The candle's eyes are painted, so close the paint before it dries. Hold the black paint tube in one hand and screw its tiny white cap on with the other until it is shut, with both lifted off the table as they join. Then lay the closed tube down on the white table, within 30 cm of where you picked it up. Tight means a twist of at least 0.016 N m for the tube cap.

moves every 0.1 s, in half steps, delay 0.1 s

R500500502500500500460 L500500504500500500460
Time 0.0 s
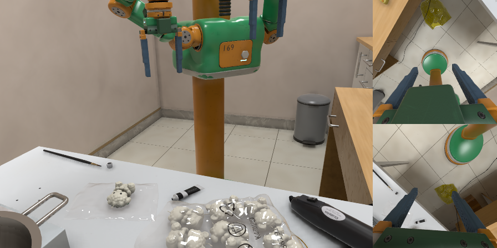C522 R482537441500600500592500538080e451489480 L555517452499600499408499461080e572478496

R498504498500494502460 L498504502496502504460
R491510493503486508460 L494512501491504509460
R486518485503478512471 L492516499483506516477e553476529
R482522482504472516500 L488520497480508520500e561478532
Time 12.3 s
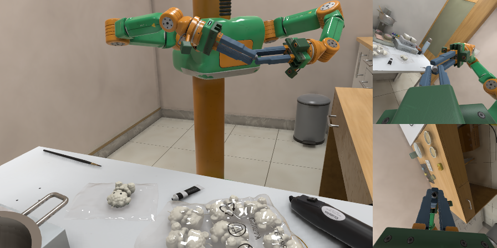C522 R542528431587543477477577559013e446510471 L543527432407499464473436572016e618506496

hold
L500500504500500500497
hold
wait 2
R500500502500500500517
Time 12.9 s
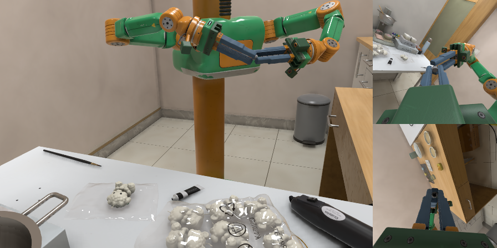C522 R542528432587544477477577559013e446510471 L543527433407499464473436572013e618506496

hold
hold
hold
hold
Re500488504
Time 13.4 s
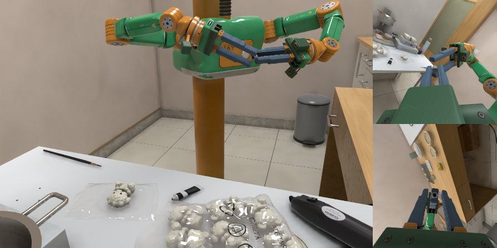C522 R542528431587544478477577560030e446510471 L543527433407499464473436572013e618506496

Re501480506
R486500497e495496511
R467502487
R456506480498500504500
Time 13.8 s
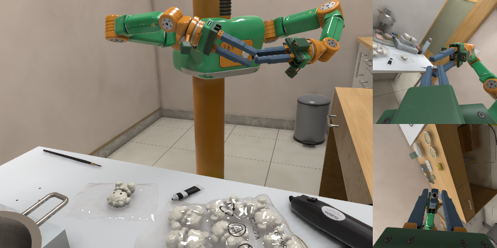C522 R541528431587544477477577559030e446508472 L543527433407499464473436572013e618506496

R452522463495498515500e499536490
R448540439492498525500e518584454
R450556421491500533500e539604432
R457566414492502537500
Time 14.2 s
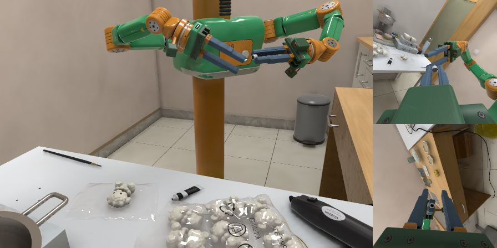C522 R531532422584550478469577556030e446518470 L543527433407500464473436572013e618506496

R463568415490500541500
R464564417488500541500
R462558419488502541500
R462552425488506541500
